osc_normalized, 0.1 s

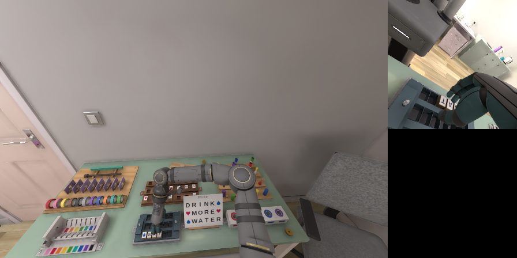R 293 270 75, 0 0 -100, -95 32 0, 26, tips 13 20 105, 18 59 106, 3 58 106. Base. Camera 29 151 723, 84 -8 -53, -9 -100 0

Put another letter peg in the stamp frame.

[0.097, -0.038, -0.002, 0.010, -0.004, -0.246, 0.35, 0.000, 0.000, 0.000, 0.000, 0.000, 0.000, 0.000, 0.000, 0.000, 0.000, 0.000, 0.000]
